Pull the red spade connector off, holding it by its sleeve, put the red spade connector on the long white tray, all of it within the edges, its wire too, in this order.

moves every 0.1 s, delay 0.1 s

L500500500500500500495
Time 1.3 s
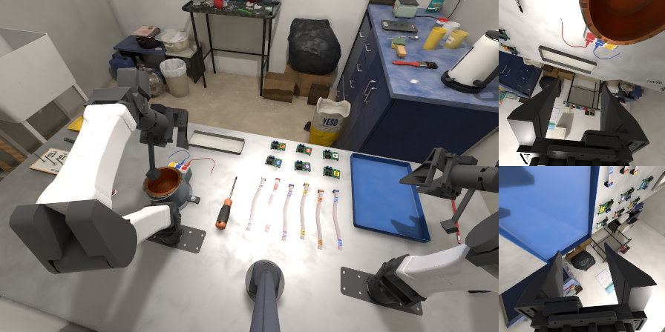C553 R615630329467571563414450511075 L443620359517582554403506522075

L500502501498500501500
L499506502495500502488
L498512502491500503500
L498518503486501504488
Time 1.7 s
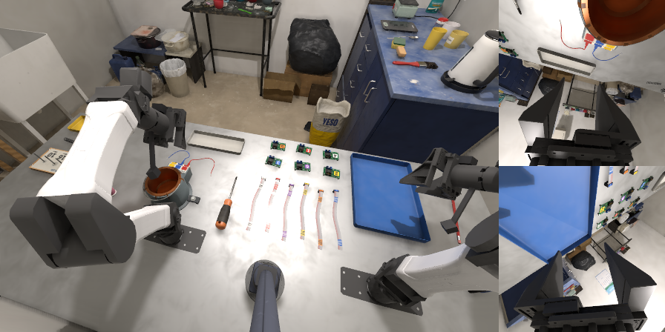C553 R615630329467571563414450511075 L443621360516585551403505522058

L498522503483501506500
L497523504482501507488
L496523504481501507500
L496524505480501507489
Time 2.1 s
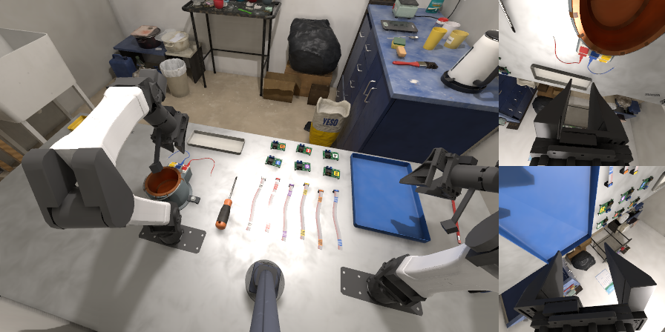C553 R615630329467571563414450511075 L442629361510594532403503523034

L497523505481501507500
L497521505482501506496
L498517504485501505500
L499513503489500504500
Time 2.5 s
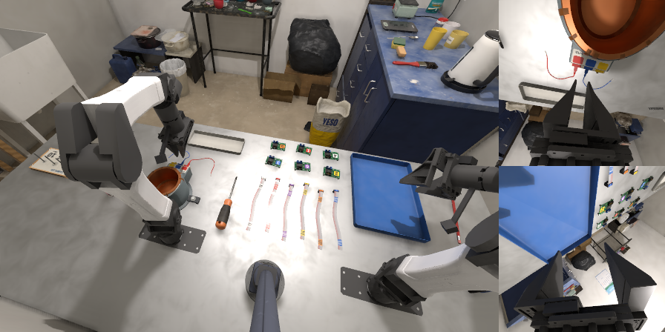C553 R615630329467571563414450511075 L441637363503600508403501524019

L499508501493500503500
hold
hold
hold
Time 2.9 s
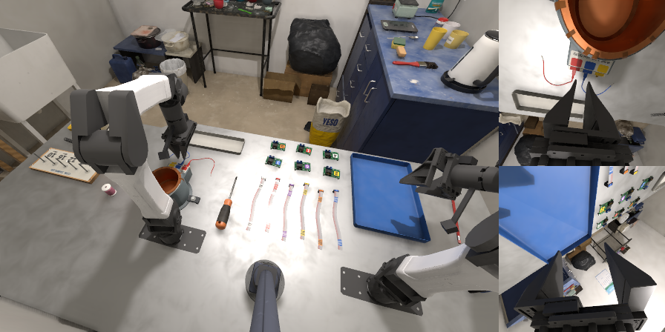C553 R615630329467571563414450511075 L440640364500600500403500525019

L504505501499501500500
L508511502498502500500
L511515502497503501500
L511516500497503501500
L507517498
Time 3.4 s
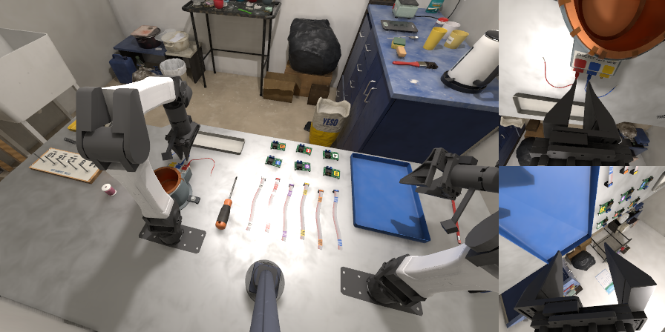C553 R615630329467571563414450511075 L443643364500600498404501527019

L503517497499501500500
L500515496
L499513496
hold
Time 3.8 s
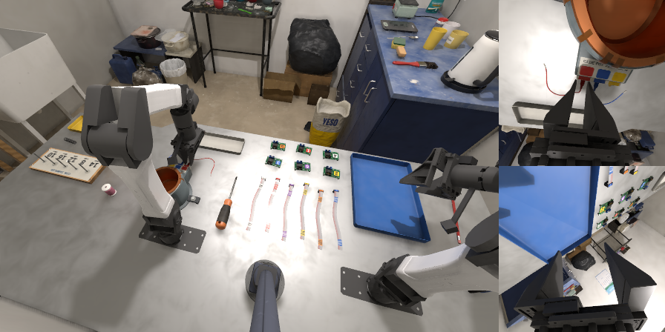C553 R615630329467571563414450511075 L444649363500600496404501529019

L500504499
hold
hold
L500501501500500500481
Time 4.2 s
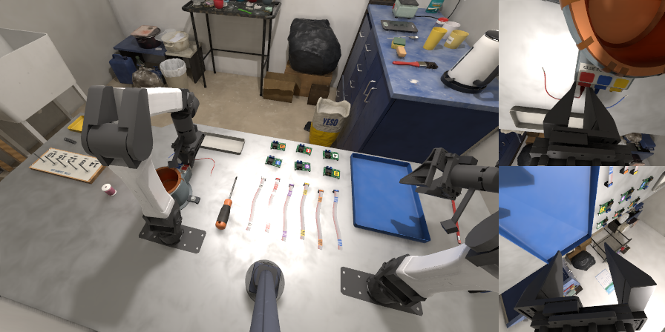C553 R615630329467571563414450511075 L444651362500600496404501529019

hold
L501500500
hold
L502501503501500499500
L505502518508500498500
L509502536516500496500
L512501554524500495500
L515500572531501493500
L518496589539501492500
L521493604545501490500
L521492606547501490500
L521491606
hold
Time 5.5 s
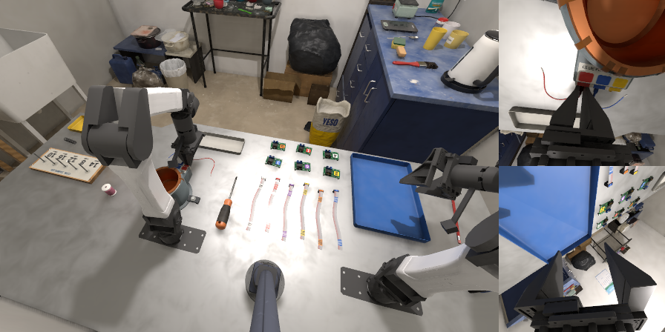C553 R615630329467571563414450511075 L444651364500600498405500530008

hold
L521493602545501490500
L520495599543502491500
L520495599543507492500
L520496599543511492500
L519496599543500490500
L519496599543487488500
L519496599543489489500
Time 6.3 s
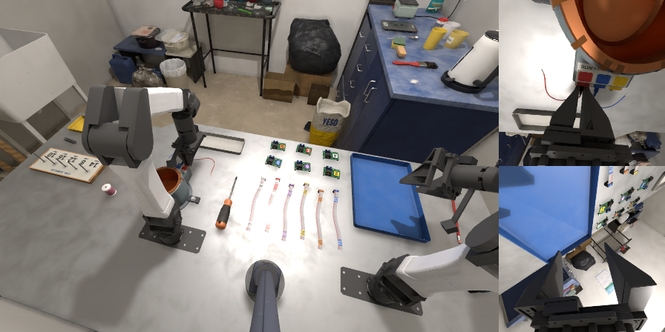C553 R615630329467571563414450511075 L444651364500600498406500534008

L519496599543500491500
L520496599543506491500
hold
hold
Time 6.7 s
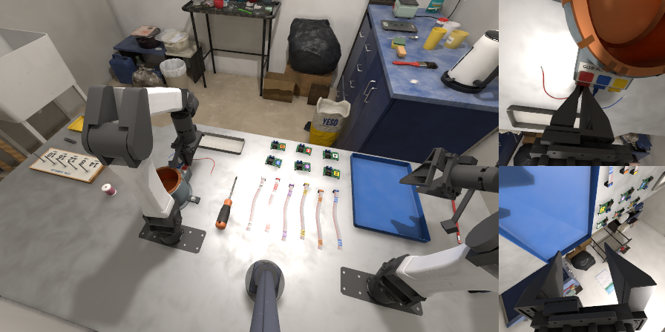C553 R615630329467571563414450511075 L444651364499600498404500528007

L519496598543508492500
L519496599543511492500
L519496599543499490500
L518496598542485488500
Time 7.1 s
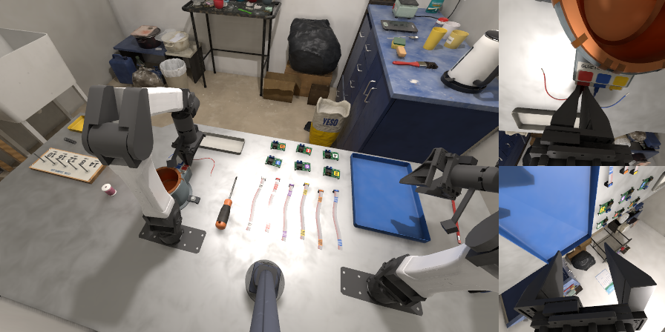C553 R615630329467571563414450511075 L445651364500600498406501535006

L518496598542489489500
L518496597543502492500
L518496597543507493500
hold
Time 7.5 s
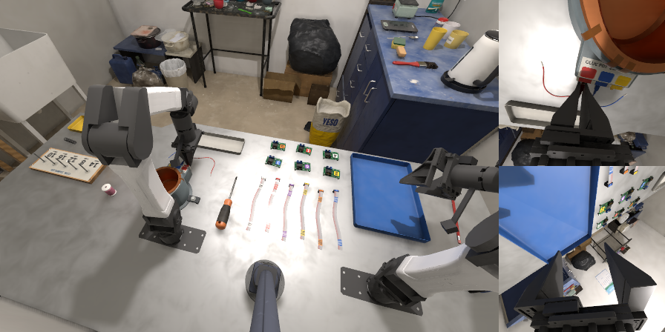C553 R615630329467571563414450511075 L446652371502600508403500526006

hold
hold
hold
hold
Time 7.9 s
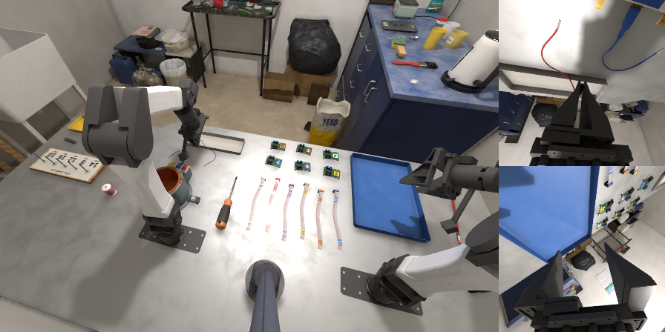C553 R615630329467571563414450511075 L448651388506594533404496529006

hold
L507492503502508501500
L511485505503514503500
L514479505503519505500
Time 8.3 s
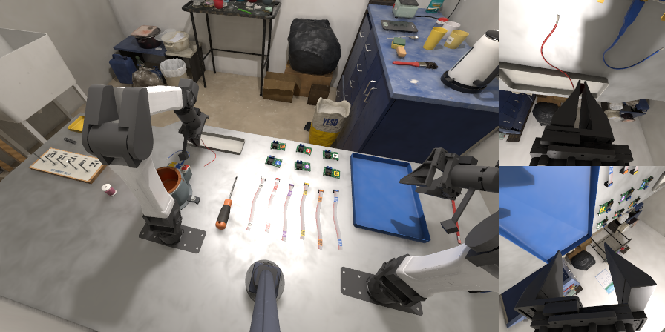C553 R615630329467571563414450511075 L449650388507594534405496531006

L515477505503521506500
L516477504503522506500
L515477504503522506500
L514477503502521507500
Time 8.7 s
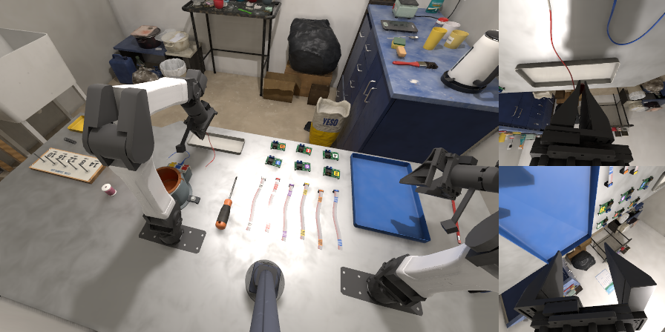C553 R615630329467571563414450511075 L455642390510593536417488554006

L514476504503521507500
L515475504503521507500
L516475504503522507500
L517477504503522507500
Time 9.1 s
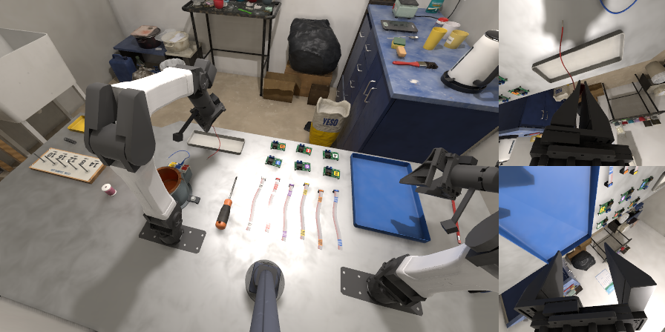C553 R615630329467571563414450511075 L461632392512592536438478576006

L520481504502522507500
L524483505502521507500
L526484507503521508500
L526485507503522508500
